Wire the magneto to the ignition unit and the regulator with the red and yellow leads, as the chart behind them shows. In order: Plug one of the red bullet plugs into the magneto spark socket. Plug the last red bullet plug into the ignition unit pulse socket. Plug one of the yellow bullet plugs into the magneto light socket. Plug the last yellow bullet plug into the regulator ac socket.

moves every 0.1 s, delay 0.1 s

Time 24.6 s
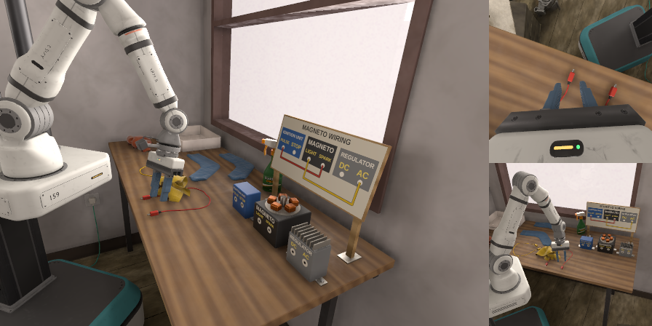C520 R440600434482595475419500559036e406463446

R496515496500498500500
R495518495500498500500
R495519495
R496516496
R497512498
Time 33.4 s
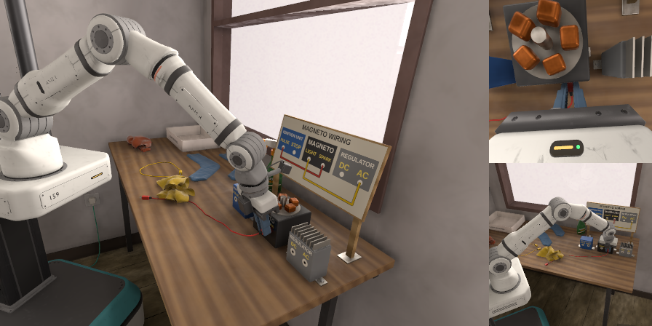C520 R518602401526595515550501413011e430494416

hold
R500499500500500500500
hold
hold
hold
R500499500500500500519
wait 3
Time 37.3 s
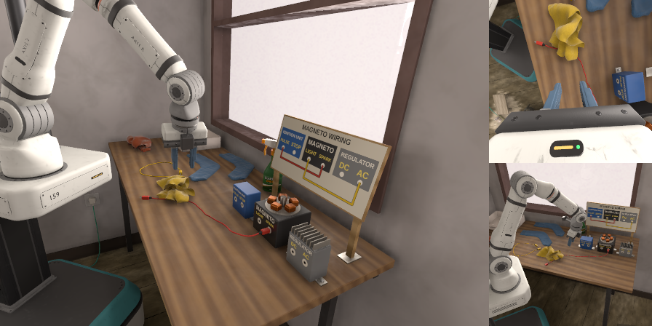C520 R458574434489596526591500541036e396457432

R477505514500480500500
R477506515500481500500
R476508515500481500500
R476510515500481500500
R475511515499481500500
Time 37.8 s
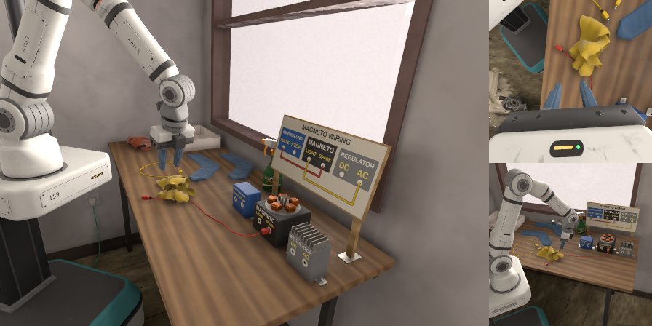C520 R446577441481596520571500570036e393455437

R474514516499481500500
R473518517500481500500
R472524517500481500500
R474529516500484500500
R479529513
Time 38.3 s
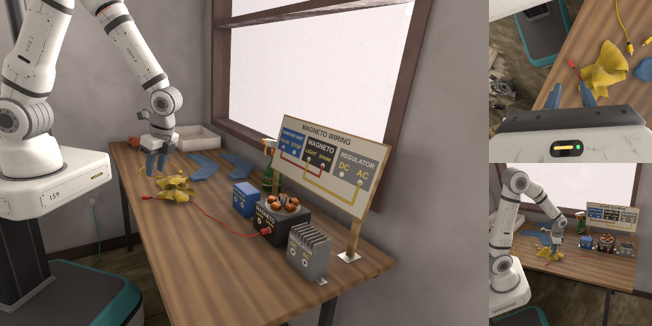C520 R432587449475596511543500590036e392455442

R486525508
R493518504500500500500
R497512502
R499507501
hold
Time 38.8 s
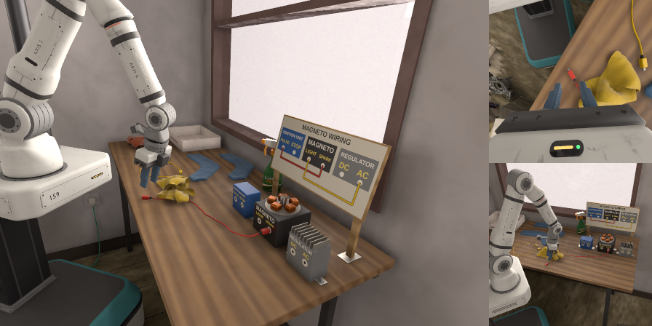C520 R427597452475596510539500592036e399458445

R500501500
hold
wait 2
R498504501
R497510502
R495518504
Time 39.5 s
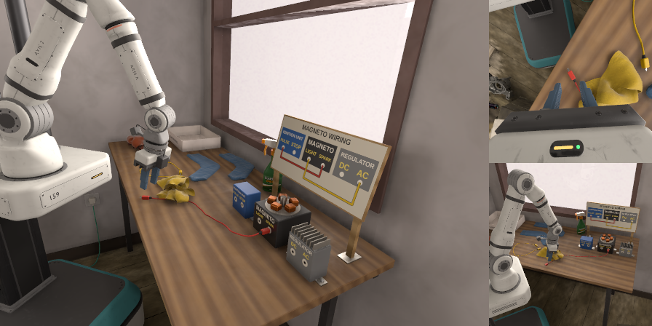C520 R427599453475596510539500592036e400459445

R494522504
R493523504
R495520503500499500500
R496514502
R498508501
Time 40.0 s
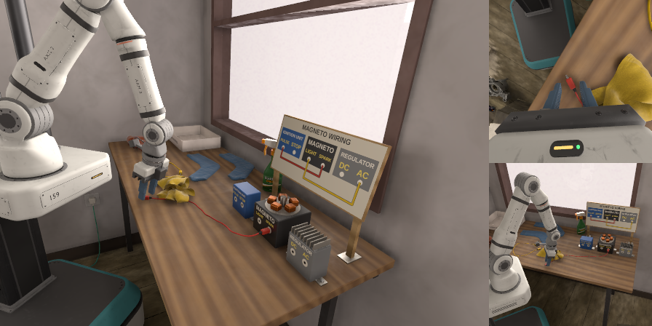C520 R424610455474596510539500592036e408465447

R499503500
hold
hold
R500500500500500500464
hold
hold
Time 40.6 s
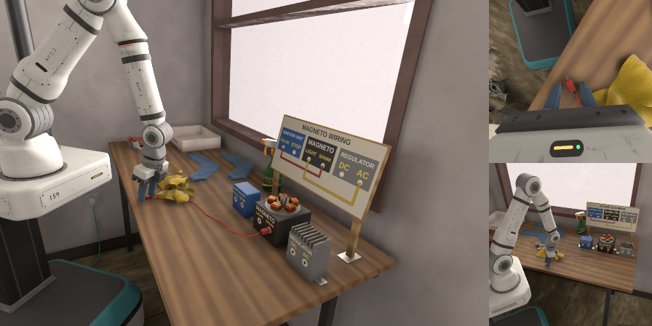C520 R424611455475596510539500592032e410466447

hold
hold
hold
hold
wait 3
R501497493
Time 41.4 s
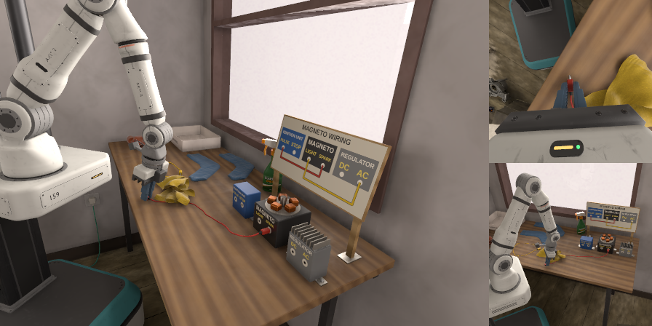C520 R424611455475596510539500592011e410466447

R503495486500501500500
R506493478500505500500
R509493474500510500500
R511493474500514500500
R512494477500517500500
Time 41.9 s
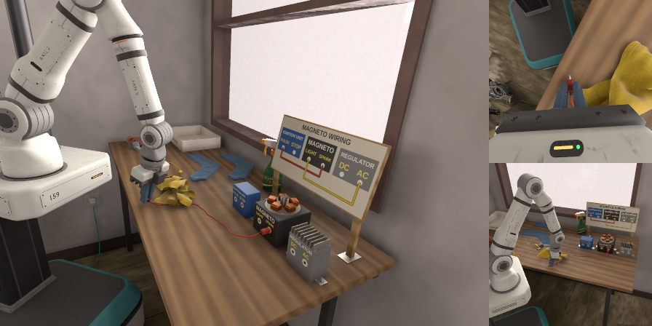C520 R427608445476596513547500588011e409465441

R513495481500519500500
R513496482500520500500
R513496484499520500500
R513496486499520500500
R514496488500519500500
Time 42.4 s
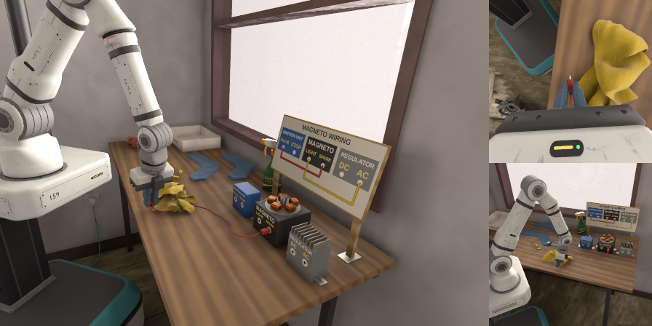C520 R433606436481596520574500567011e407465432

R514497489500519500500
R515497490500520500500
R515497491500520500500
R515497492500520500500
R516497492500519500500
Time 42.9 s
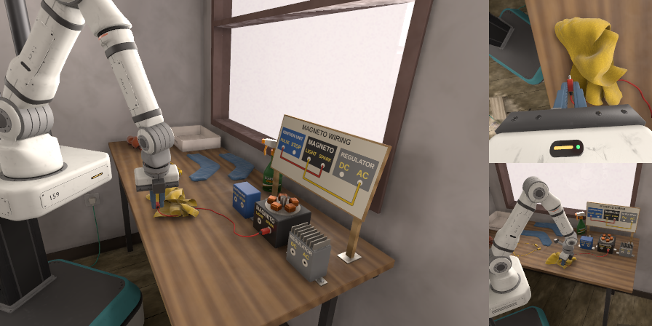C520 R441604431489596526593501537011e407465427

R516497494500519500500
R516497495500520499500
R516497496500520499500
R516497496500519500500
R517497497500519500500
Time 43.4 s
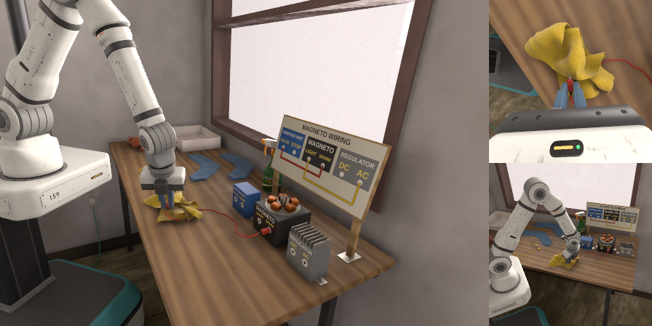C520 R449603428499596528600500502011e407465425

R518497498500520500500
R518497499500520500500
R518498500500519500500
R517498501500519500500
R518498501500520500500
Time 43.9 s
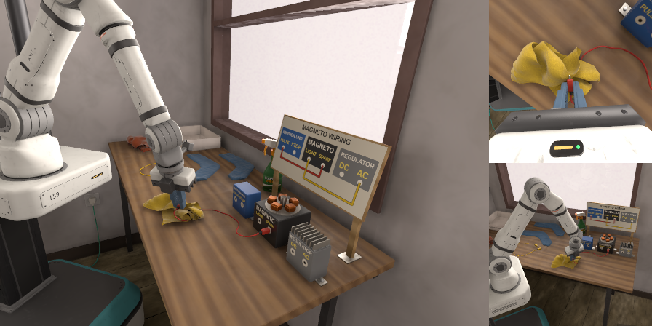C520 R459602428508596527595501468011e407466425

R519498502500520500500
R519498503500519500500
R519498505500519500500
R520498505500519499500
R521499506500520499500
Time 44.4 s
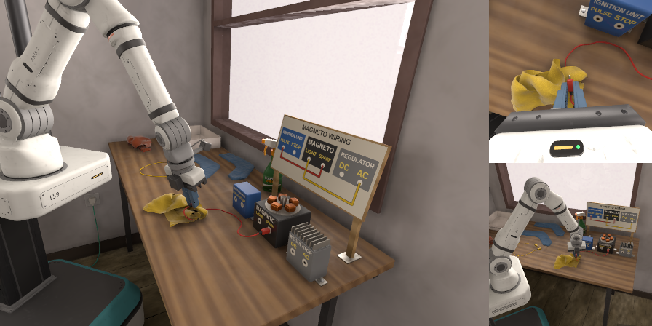C520 R468601429517596522578501437011e409466428

R522500507500520500500
R524500509500519500500
R526501511500518500500
R526502513500512500500
R525504513500506500500
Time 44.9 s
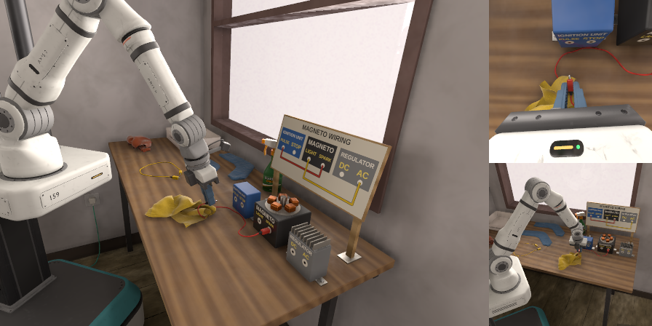C520 R480601434523596515553501415011e413469432

R519504510
R512503507500501499500
R507501504
R504501502
hold
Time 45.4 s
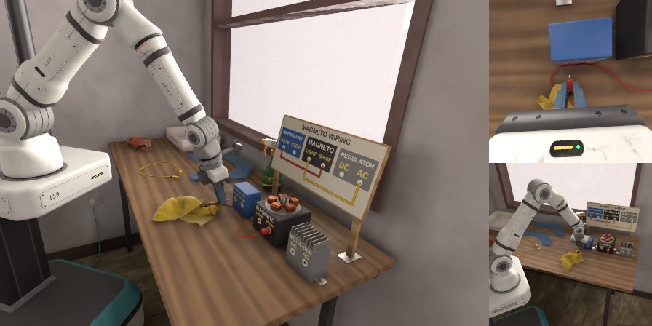C520 R488603438524596514550500413011e417473436

hold
hold
R503500502
R506500504
R508500505500500501500
R509500505
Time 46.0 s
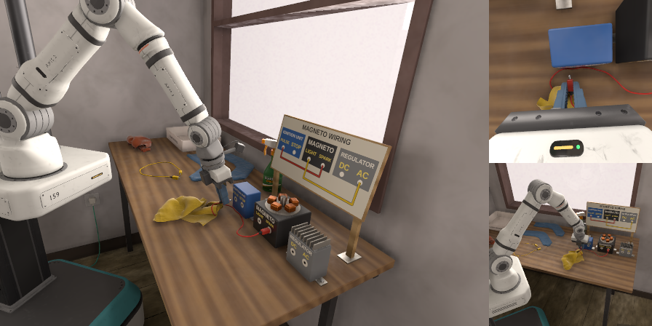C520 R490603439524596514550500413011e418474436

R509500506
R509500506
R510500506
R511500506
R513500507
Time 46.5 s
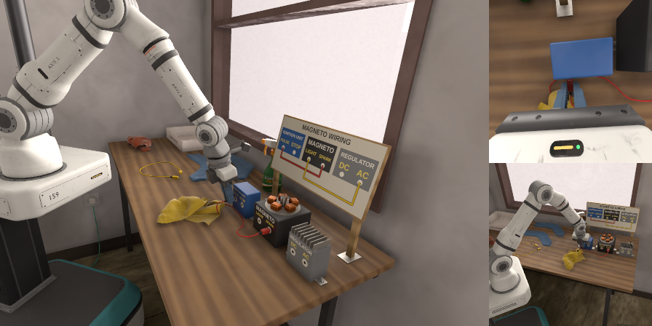C520 R494603441522597513550501413011e420476438

R511501507
R510500506
hold
hold
R511501507
hold
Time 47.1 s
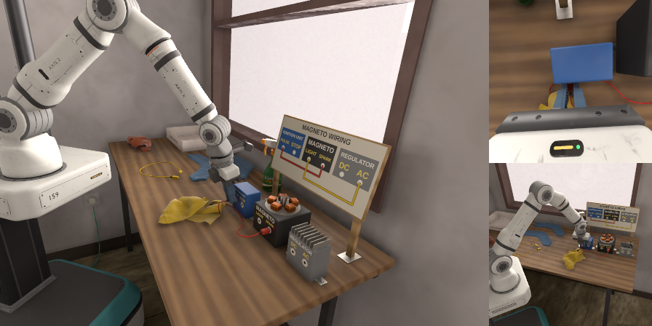C520 R495603442521597513550501413011e421477438

R505501503
R500501500
R498501500
hold
hold
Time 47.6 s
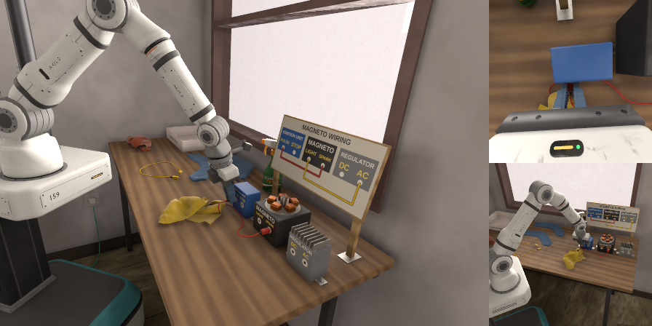C520 R495603442524596514550500413011e421476438

R498500499500499501519
hold
R499500500500500500500
hold
R499499500
